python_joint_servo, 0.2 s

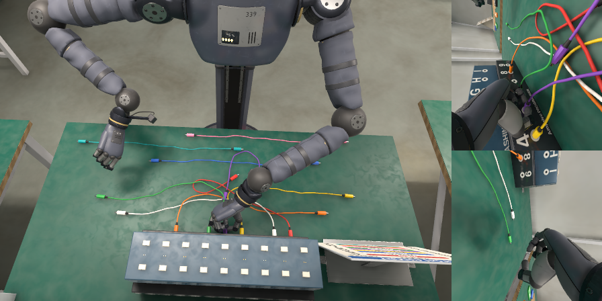R joints -9 81 -41 131 -15 -70 54, 365 -431 909, 17 -67 -72, 97 24 1, 10, tips 18 29 107, 17 65 108, 7 44 74, -10 41 66, -22 39 60. L joints 47 21 -80 81 33 -31 -35, 576 -26 836, 66 4 -75, 4 100 8, 2, tips 19 -35 107, 19 -58 108, 7 -45 62, -10 -43 56, -22 -41 51. Torso joints 786. Base. Camera 791 -37 1760, -49 1 -87, -2 100 2
right.servo_j([-0.164, 1.407, -0.724, 2.289, -0.268, -1.227, 0.935])
right.gripper.move(0.010)
right.move_thumb(0.018, 0.029, 0.107)
right.move_index(0.017, 0.065, 0.108)
right.move_middle(0.007, 0.044, 0.074)
right.move_ring(-0.010, 0.041, 0.066)
right.move_little(-0.022, 0.039, 0.060)
left.servo_j([0.828, 0.364, -1.394, 1.420, 0.576, -0.543, -0.613])
left.gripper.move(0.002)
left.move_thumb(0.019, -0.035, 0.107)
left.move_index(0.019, -0.058, 0.108)
left.move_middle(0.007, -0.045, 0.062)
left.move_ring(-0.010, -0.043, 0.056)
left.move_little(-0.022, -0.041, 0.051)
torso.move(0.786)
base.move(0.000, 0.000, 0.000)

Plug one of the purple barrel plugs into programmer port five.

right.servo_j([-0.158, 1.400, -0.722, 2.282, -0.261, -1.223, 0.925])
right.move_thumb(0.017, 0.029, 0.107)
right.move_little(-0.021, 0.039, 0.060)
left.servo_j([0.843, 0.353, -1.400, 1.385, 0.600, -0.525, -0.631])
left.gripper.move(0.000)
left.move_thumb(0.020, -0.058, 0.091)
left.move_index(0.024, -0.038, 0.093)
left.move_little(-0.022, -0.042, 0.050)
